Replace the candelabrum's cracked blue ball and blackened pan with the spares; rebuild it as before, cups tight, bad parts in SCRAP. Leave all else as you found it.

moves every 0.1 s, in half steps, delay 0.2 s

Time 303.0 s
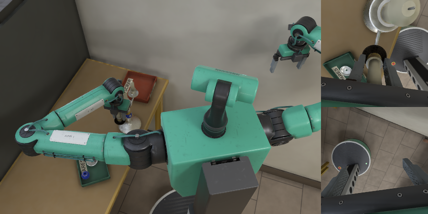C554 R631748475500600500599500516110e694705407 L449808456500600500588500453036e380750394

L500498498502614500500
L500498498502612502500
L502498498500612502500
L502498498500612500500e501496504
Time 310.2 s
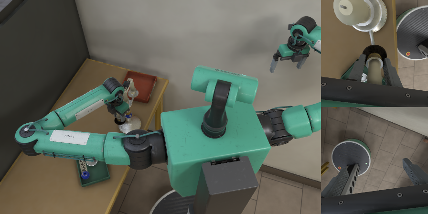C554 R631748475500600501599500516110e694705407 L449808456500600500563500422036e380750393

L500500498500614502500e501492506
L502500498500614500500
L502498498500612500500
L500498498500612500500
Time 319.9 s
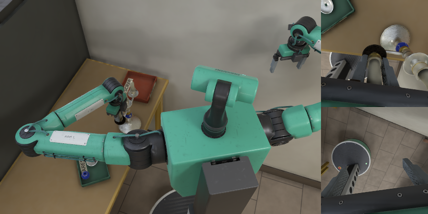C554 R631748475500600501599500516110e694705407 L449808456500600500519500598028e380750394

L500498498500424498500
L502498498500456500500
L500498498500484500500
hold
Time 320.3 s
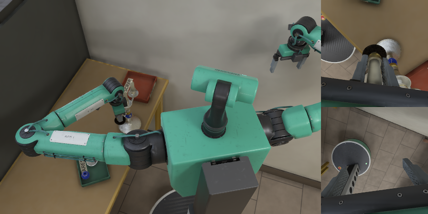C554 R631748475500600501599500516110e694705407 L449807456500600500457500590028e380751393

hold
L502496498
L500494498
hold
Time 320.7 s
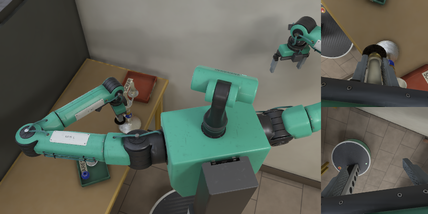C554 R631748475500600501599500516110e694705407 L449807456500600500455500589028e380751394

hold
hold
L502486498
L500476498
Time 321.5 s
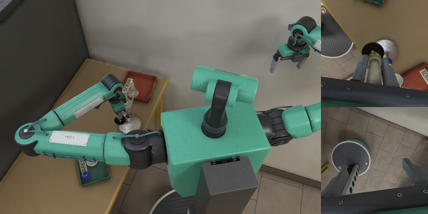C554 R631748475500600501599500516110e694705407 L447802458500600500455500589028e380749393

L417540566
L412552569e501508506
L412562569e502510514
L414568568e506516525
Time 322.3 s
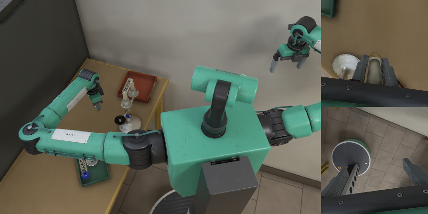C554 R631748475500600501599500516110e694705407 L414825485500600499455501589028e382754399

L455584536e514530538
L471572523
L486550512
L494532503
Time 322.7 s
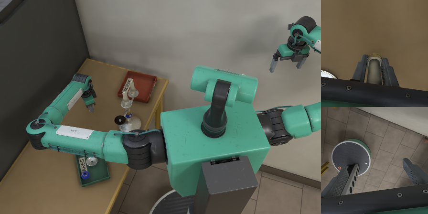C554 R631748475500600501599500516110e694705407 L403843493500600500455500589028e384760406

L500514500
hold
hold
hold
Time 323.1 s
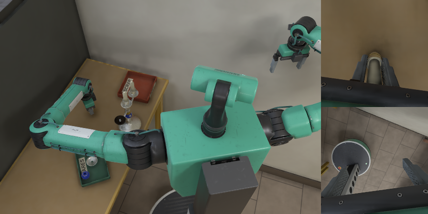C554 R631748475500600501599500516110e694705407 L402847494500600500455500589028e385762407

L502500498
L502502498
L500504498
L500504500
L500504500
L502504498
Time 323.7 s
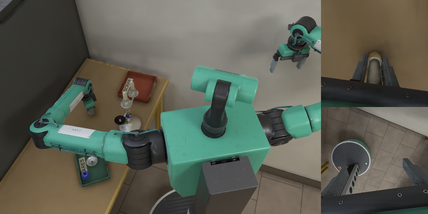C554 R631748475500600501599500516110e694705407 L402848494500600500455500589028e385763408

L500498498
hold
hold
hold
L502498498
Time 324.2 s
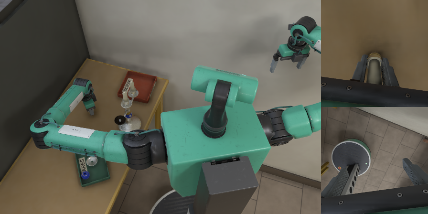C554 R631748475500600501599500516110e694705407 L402848494500600500455500589028e385763408

hold
L502498498500500500517
hold
hold
hold
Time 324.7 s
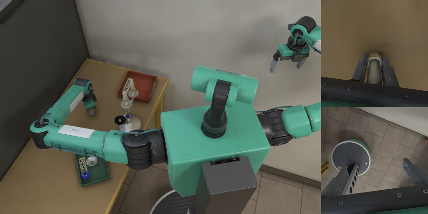C554 R631748475500600501599500516110e694705407 L402848494500600500455500589028e385763408

hold
hold
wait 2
L500484498
L500466498
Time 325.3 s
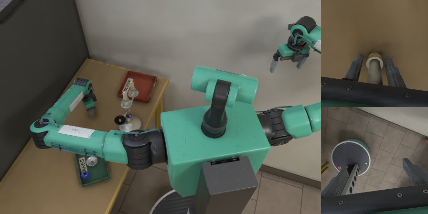C554 R631748475500600501599500516110e694705407 L402848494500600500455500589045e385763408

L500436498
L502410498
L505388495
L512380486500504500523
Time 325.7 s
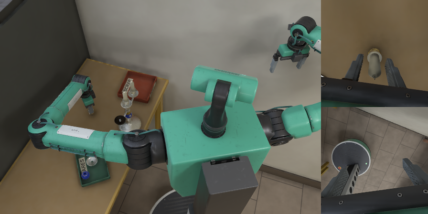C554 R631748475500600500599500516110e694705407 L402837494500600500455500589045e384759406

L532388471500510500500
L555404453500514500500
L577426435500518500500
L589444425500522500500
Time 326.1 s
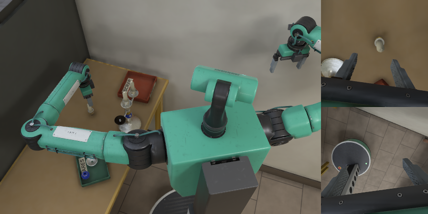C554 R631748475500600500599500516110e694705407 L409814488500600501460499592068e382752400

L597464420498522498500e494482475
L600478417498522498500
L599488420500522498500
L595496422500522500500
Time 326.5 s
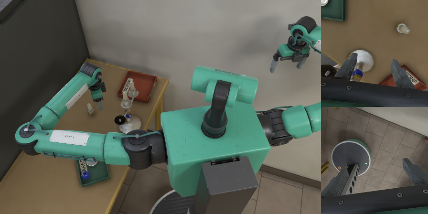C554 R631748475500600501599500516110e694705407 L428805473500600501475499597068e380749393

L582502432498522500500
L566506445498520498500
L545506463498516498500
L528506475500510498500
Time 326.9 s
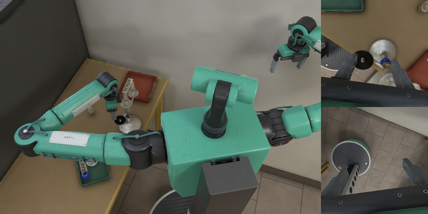C554 R631748475500600501599500516110e694705407 L445805459499600501490499600068e380749393

L514504488
hold
hold
hold
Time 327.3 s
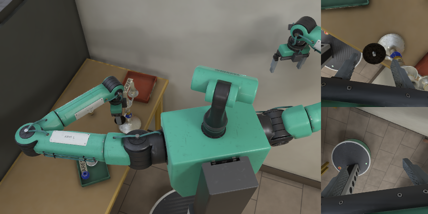C554 R631748475500600501599500516110e694705407 L449806456500600500495500600068e380750394

L500506498
L500516498
L499528496
L500536498
L500534498
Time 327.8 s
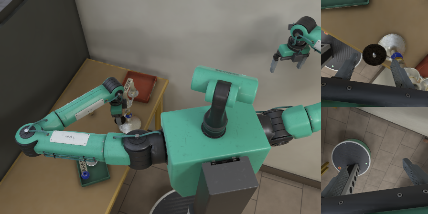C554 R631748475500600501599500516110e694705407 L449809456500600500495500600068e380751393

L502522498
L502510498
hold
hold
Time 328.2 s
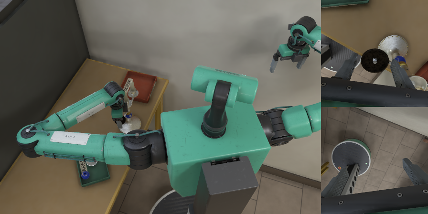C554 R631748475500600501599500516110e694705407 L449814456500600500495500600068e380752394

hold
L500498498500500500495
hold
L498498498500500500495
hold
L500500498500500500495
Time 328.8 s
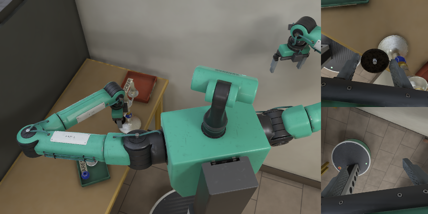C554 R631748475500600501599500516110e694705407 L449814456500600500495500600058e380752394

hold
L500500498500500500495
hold
hold
hold
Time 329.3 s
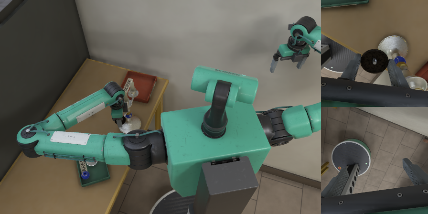C554 R631748475500600501599500516110e694705407 L449814456500600500495500600054e380752393

L500488498
L500474498
L498464500
L493462507
L474464528500496500500
L456470556500490500500e503490516
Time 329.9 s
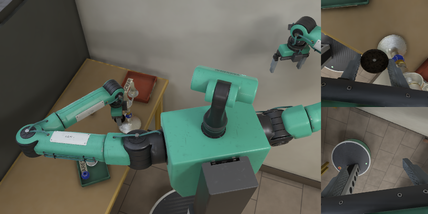C554 R631748475500600501599500516110e694705407 L449809456500600500495500600054e380751393

L443484586500488500500e505494534
L441496611500486502500e511502557
L453510623500486500500e518510576
L470520628502486500500
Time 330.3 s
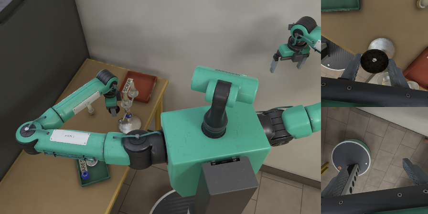C554 R631748475500600501599500516110e694705407 L439804470501600500488500599054e381750400

L488532629502486502500
L506542625502486502500
L525552620502486502500
L538562613502486500500
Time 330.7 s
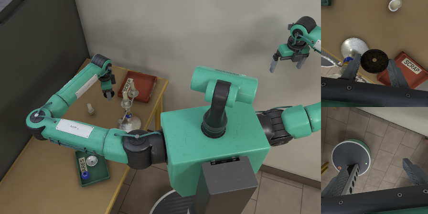C554 R631748475500600501599500516110e694705407 L434810497500600499478501598054e389754420

L551574601502486500500
L557584590502486502500
L556594574502486502500
L554602558502486500500e569544562
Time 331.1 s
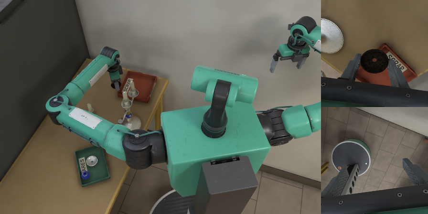C554 R631748475500600501599500516110e694705407 L442824520501600499468501595054e402762440

L540596538502486500500
L526582522502486500500
L513560506502490500500
L504538499502494500500
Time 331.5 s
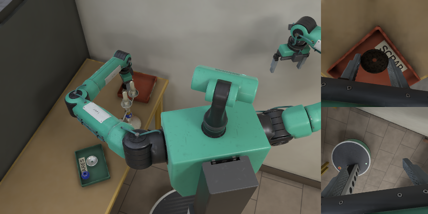C554 R631748475500600500599500516110e694705407 L451844532500600500459500591054e414771449

L502516498
L500504498
hold
hold
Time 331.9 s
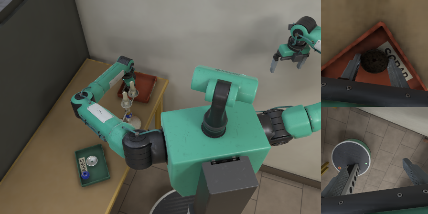C554 R631748475500600501599500516110e694705407 L452851532500600500455500589054e416773450

L500500498
L500502498
L500504498
L498504498
L498504498
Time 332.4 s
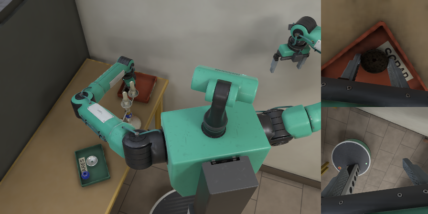C554 R631748475500600501599500516110e694705407 L452852532500600500455500589054e416774450

L500504498
L502504498
L499506496
L500498498
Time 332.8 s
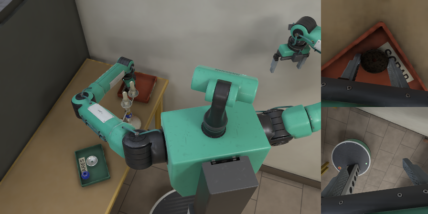C554 R631748475500600501599500516110e694705407 L452853533500600501455500589054e416774450

hold
hold
hold
hold
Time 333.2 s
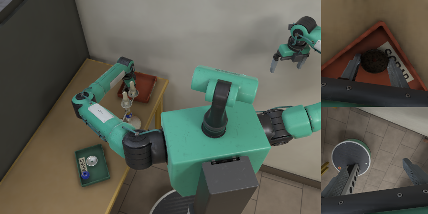C554 R631748475500600501599500516110e694705407 L452853533500600500455500589054e416774450

hold
L499498496500500500514
hold
hold
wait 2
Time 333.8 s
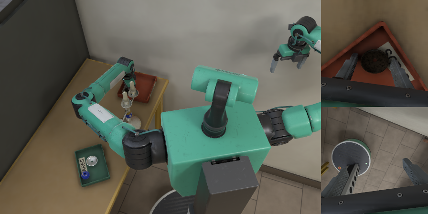C554 R631748475500600501599500516110e694705407 L452853532500600500455500589068e416774450

hold
L498482498
L497462496
L496430490
L492404477
L482390452
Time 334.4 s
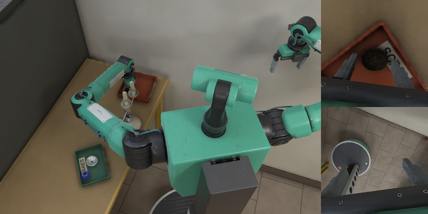C554 R631748475500600500599500516110e694705407 L452848532500600500455500589068e414771449

L472396425
L462418401
L457442383
L454468374
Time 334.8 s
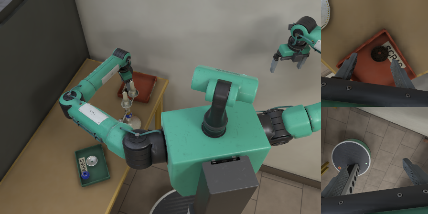C554 R631748475500600500599500516110e694705407 L448826521500600501455499589068e400762437

L451484368e438478392
L450498366e443476382
L453508368
L453520368498500500500
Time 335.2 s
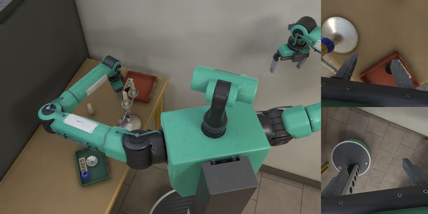C554 R631748475500600500599500516110e694705407 L439820495500600501455499589068e386757414

L453526370
L453530370
L455534371
L456538375
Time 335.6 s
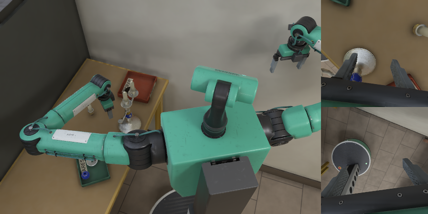C554 R631748475500600500599500516110e694705407 L429824468500600501455499589068e380753387

L456542377
L457546379
L459548385
L466546402
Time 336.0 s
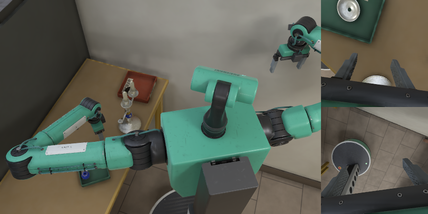C554 R631748475500600501599500516110e694705407 L419833442500600500455500589068e380743362

L474542423e512472449
L484532450e509490470
L492522473
L496512486
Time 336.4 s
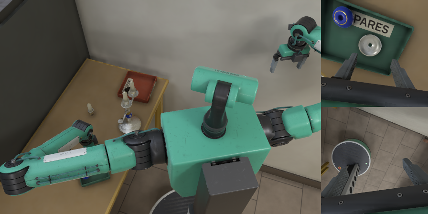C554 R631748475500600501599500516110e694705407 L412842423500600500455500589068e383737350

hold
hold
hold
hold
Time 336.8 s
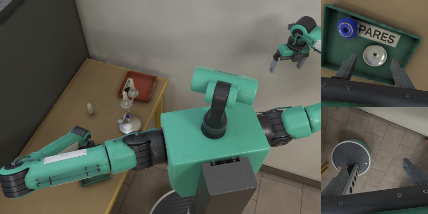C554 R631748475500600501599500516110e694705407 L411844421500600500455500589068e383737350

hold
L502498500
hold
L502498500
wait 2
L500506500
L502516500
L502528502
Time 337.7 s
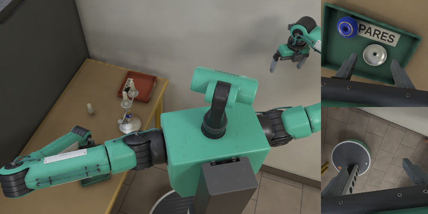C554 R631748475500600501599500516110e694705407 L412845421500600500455500589068e383737350

L502536502
L502534502
L502522500
L502508500
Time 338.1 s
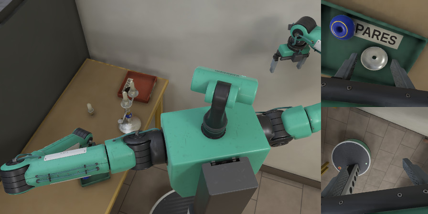C554 R631748475500600501599500516110e694705407 L412852422500600500455500589068e382740355

hold
hold
hold
L500500498
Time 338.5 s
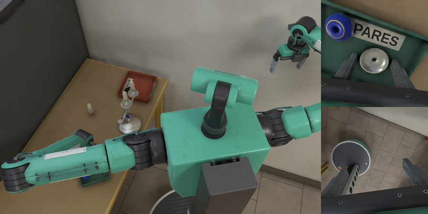C554 R631748475500600501599500516110e694705407 L412853422500600500455500589068e381741356

L499500496500500500495
L499498496
L500498498500500500495
hold
L502498498502500500495
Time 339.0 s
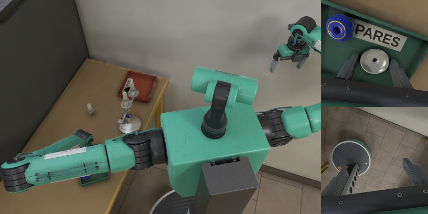C554 R631748475500600501599500516110e694705407 L412853421500600500455500589058e381741355

L502498498
L500498498500500500495
hold
hold
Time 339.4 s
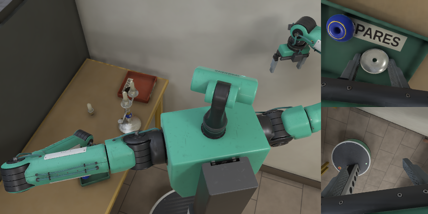C554 R631748475500600501599500516110e694705407 L412853421500600500455500589054e382740355

hold
L502486498
L502468498
L502438502
L507414505500502500500
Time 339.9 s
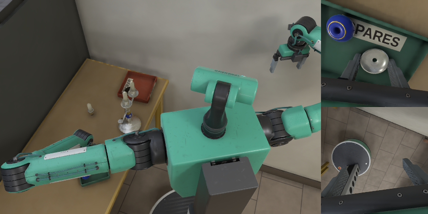C554 R631748475500600500599500516110e694705407 L412851421500600500455500589054e382739354

L523396517500510500500
L539392530500516500500
L554400548500520500500
L564412561500520500500
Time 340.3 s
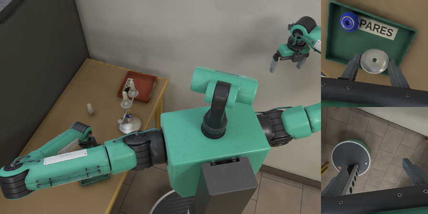C554 R631748474500600501599500516110e694705407 L415833424500600500459500591054e384736348

L574426569500522500500
L580436572500522500500
L583450576500522500500e480548631
L581462574500522500500e491540635
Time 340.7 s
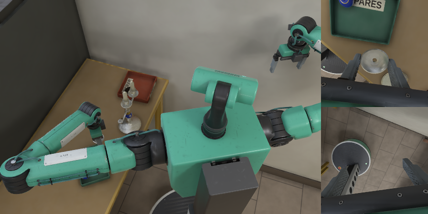C554 R631748475500600500599500516110e694705407 L429815437500600500473500596054e380744364

L571476566500522500500
L558488549500520500500
L538500533502514500500
L521508517502510500500
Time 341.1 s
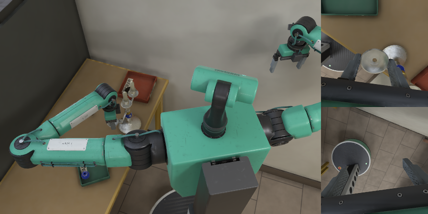C554 R631748475500600500599500516110e694705407 L445808452500600500489500599054e380751389

hold
L502502500
hold
hold
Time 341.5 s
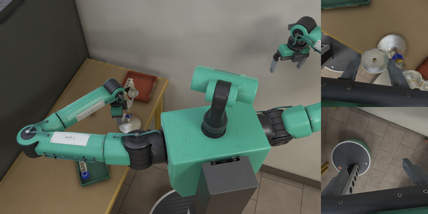C554 R631748475500600501599500516110e694705407 L449810456500600500495500600054e380753394

L500498498
hold
L499500496
L499504496
L500508498
L502510498
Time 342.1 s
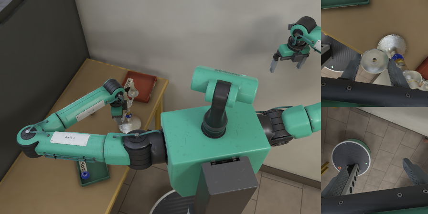C554 R631748475500600501599500516110e694705407 L449810456500600500495500600054e380753393

L502510498
L500510498
L500510498
L500508498
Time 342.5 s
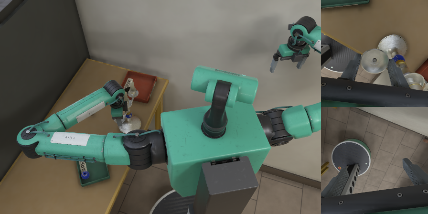C554 R631748475500600501599500516110e694705407 L449812456500600500495500600054e381754393

L500508498
hold
hold
hold
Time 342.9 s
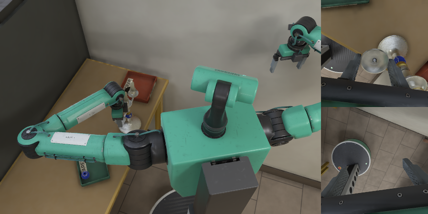C554 R631748475500600501599500516110e694705407 L449815456500600500495500600054e381754393

hold
hold
L499498496
hold
hold
L497498496500500500514
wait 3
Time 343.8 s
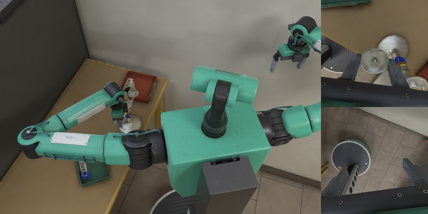C554 R631748475500600500599500516110e694705407 L449814456500600501495499600067e380754393

hold
hold
L502486498
L498472500
L487458508
